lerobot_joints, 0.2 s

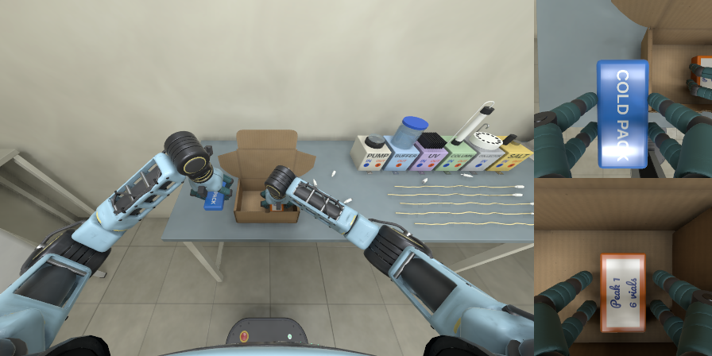R joints 44 14 -60 86 27 -88 145, 530 -37 35, 33 -1 -94, 1 -100 1, 62, tips 19 -39 131, 19 39 131, -19 38 131, -19 -38 131. L joints 43 36 -42 119 46 -109 143, 474 160 174, 30 0 -95, -1 -100 0, 51, tips 19 33 131, 19 -34 131, -19 -34 131, -19 33 131. Torso joints 819. Base. Head 0 48. Camera 133 1 617, 67 0 -74, 0 -100 0
{"right_j1.pos": 43.6, "right_j2.pos": 13.7, "right_j3.pos": -59.8, "right_j4.pos": 85.9, "right_j5.pos": 27.3, "right_j6.pos": -87.8, "right_j7.pos": 144.6, "right_grip.pos": 55, "right_thumb_x.pos": 18.6, "right_thumb_y.pos": -39.4, "right_thumb_z.pos": 130.7, "right_index_x.pos": 18.6, "right_index_y.pos": 38.8, "right_index_z.pos": 131.1, "right_middle_x.pos": -18.6, "right_middle_y.pos": 38.5, "right_middle_z.pos": 131.1, "right_ring_x.pos": -18.6, "right_ring_y.pos": -38.5, "right_ring_z.pos": 131.0, "left_j1.pos": 43.2, "left_j2.pos": 36.3, "left_j3.pos": -42.1, "left_j4.pos": 118.9, "left_j5.pos": 46.3, "left_j6.pos": -108.6, "left_j7.pos": 142.7, "left_grip.pos": 45, "left_thumb_x.pos": 18.6, "left_thumb_y.pos": 32.9, "left_thumb_z.pos": 130.7, "left_index_x.pos": 18.6, "left_index_y.pos": -33.9, "left_index_z.pos": 130.8, "left_middle_x.pos": -18.6, "left_middle_y.pos": -33.6, "left_middle_z.pos": 130.9, "left_ring_x.pos": -18.6, "left_ring_y.pos": 33.3, "left_ring_z.pos": 130.8, "t1.pos": 818.7, "forward.pos": 0.0, "left.pos": 0.0, "turn_left.pos": 0.0, "pan.pos": 0.0, "tilt.pos": 47.9}

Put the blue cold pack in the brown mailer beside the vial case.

{"right_j1.pos": 46.0, "right_j2.pos": 13.8, "right_j3.pos": -57.5, "right_j4.pos": 89.9, "right_j5.pos": 29.2, "right_j6.pos": -93.8, "right_j7.pos": 144.4, "right_grip.pos": 57, "right_thumb_x.pos": 18.6, "right_thumb_y.pos": -39.9, "right_thumb_z.pos": 130.7, "right_index_x.pos": 18.6, "right_index_y.pos": 39.8, "right_index_z.pos": 131.0, "right_middle_x.pos": -18.6, "right_middle_y.pos": 39.4, "right_middle_z.pos": 131.0, "right_ring_x.pos": -18.6, "right_ring_y.pos": -40.5, "right_ring_z.pos": 131.0, "left_j1.pos": 45.5, "left_j2.pos": 31.7, "left_j3.pos": -44.8, "left_j4.pos": 113.6, "left_j5.pos": 43.9, "left_j6.pos": -107.9, "left_j7.pos": 142.4, "left_grip.pos": 32, "left_thumb_x.pos": 18.6, "left_thumb_y.pos": 21.6, "left_thumb_z.pos": 129.0, "left_index_x.pos": 18.6, "left_index_y.pos": -14.9, "left_index_z.pos": 127.0, "left_middle_x.pos": -18.6, "left_middle_y.pos": -15.6, "left_middle_z.pos": 127.2, "left_ring_x.pos": -18.6, "left_ring_y.pos": 15.8, "left_ring_z.pos": 127.2, "t1.pos": 818.8, "forward.pos": 0.0, "left.pos": -0.1, "turn_left.pos": 0.0, "pan.pos": -0.1, "tilt.pos": 47.9}
